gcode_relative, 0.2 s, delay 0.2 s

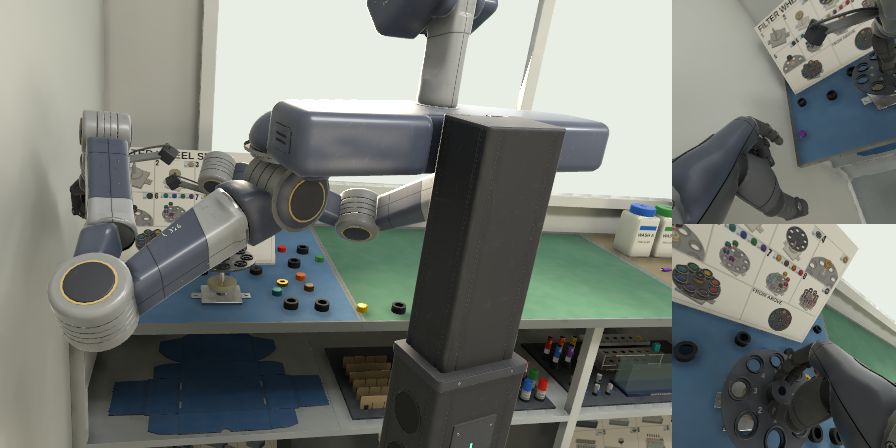R 499 160 113, 0 0 -100, 80 -60 0, 23, tips 16 26 124, 25 64 126, 7 64 125, -10 43 56, -22 42 51. L 372 421 217, 0 0 -100, -100 0 0, 54, tips 15 1 124, 15 -94 125, 6 -43 75, -10 -40 66, -21 -39 59. Base. Camera -666 556 613, 82 -48 -32, -47 -88 11

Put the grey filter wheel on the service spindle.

T1 G91 G1 X-0.3 Y-0.3 Z-7.5 A0.4 B-0.3 C0.5 S8.5
T2 G91 G1 X0.0 Y0.0 Z0.3 A0.0 B0.0 C0.0 S54.7
